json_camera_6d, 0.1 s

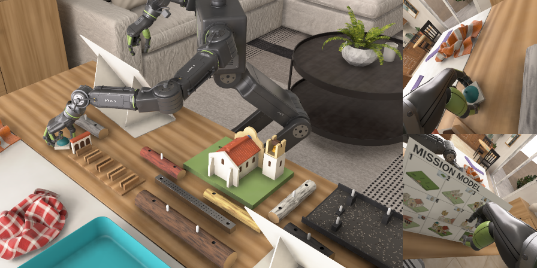R -244 -327 1882, -1 82 57, -90 25 -37, 22, tips 15 21 124, 15 73 125, 6 43 74, -10 40 66, -21 39 60. L -502 29 1729, 1 82 58, 100 -4 5, 49, tips 15 -15 124, 23 -79 125, 7 -79 125, -9 -40 61, -21 -39 55. Base. Camera 1789, 0 -82 -57
{"right": {"position": [-0.244, -0.327, 1.882], "rotation": [0.446, 0.511, -0.735, -0.895, 0.250, -0.369], "gripper": 0.022, "thumb": [0.015, 0.021, 0.124], "index": [0.015, 0.073, 0.125], "middle": [0.006, 0.043, 0.074], "ring": [-0.010, 0.040, 0.066], "little": [-0.021, 0.039, 0.060]}, "left": {"position": [-0.502, 0.029, 1.729], "rotation": [-0.067, -0.577, 0.814, 0.998, -0.044, 0.050], "gripper": 0.049, "thumb": [0.015, -0.015, 0.124], "index": [0.023, -0.079, 0.125], "middle": [0.007, -0.079, 0.125], "ring": [-0.009, -0.040, 0.061], "little": [-0.021, -0.039, 0.055]}, "base": [0.000, 0.000, 0.000]}

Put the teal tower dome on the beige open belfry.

{"right": {"position": [-0.244, -0.327, 1.882], "rotation": [0.446, 0.512, -0.734, -0.895, 0.250, -0.369], "gripper": 0.022, "thumb": [0.015, 0.020, 0.124], "index": [0.015, 0.073, 0.125], "middle": [0.006, 0.043, 0.074], "ring": [-0.010, 0.040, 0.066], "little": [-0.021, 0.039, 0.060]}, "left": {"position": [-0.501, 0.020, 1.722], "rotation": [-0.067, -0.576, 0.815, 0.998, -0.045, 0.051], "gripper": 0.034, "thumb": [0.016, -0.032, 0.122], "index": [0.023, -0.069, 0.124], "middle": [0.006, -0.069, 0.123], "ring": [-0.010, -0.040, 0.059], "little": [-0.020, -0.039, 0.054]}, "base": [0.000, 0.000, 0.000]}
